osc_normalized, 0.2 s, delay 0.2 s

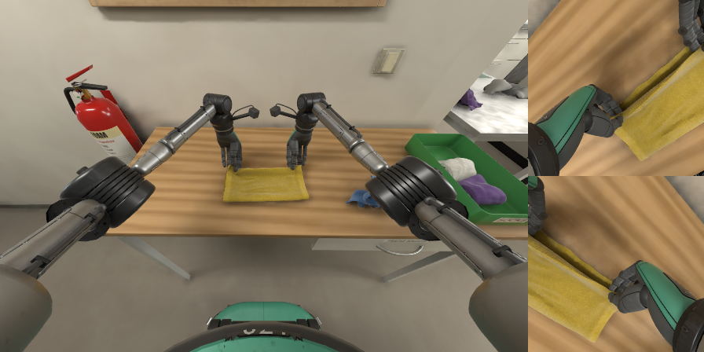R 571 -105 861, -65 3 -76, 76 10 -64, 1, tips 17 41 123, 22 57 125, 4 57 125, -13 52 122, -27 54 109. L 560 100 862, -66 -2 -75, -75 10 65, 2, tips 17 -42 122, 21 -60 125, 4 -58 125, -12 -55 122, -28 -56 109. Base. Head 0 43. Camera 127 0 1316, 66 0 -75, 0 -100 0

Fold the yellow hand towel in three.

[0.000, 0.000, 0.000, 0.000, 0.000, 0.000, 1.00, 0.000, 0.000, 0.000, 0.000, 0.000, 0.000, 0.000, 0.000, 0.000, 0.000, 0.000, 0.000, 0.000, 0.000, 0.000, 0.001, 0.004, -0.005, 0.000, 0.000, 0.000, 1.00, 0.000, 0.000, 0.000, -0.002, 0.009, -0.001, 0.000, 0.000, 0.000, 0.000, 0.000, 0.000, 0.000, 0.000, 0.000, 0.000, 0.000, 0.000, 0.000, 0.000]
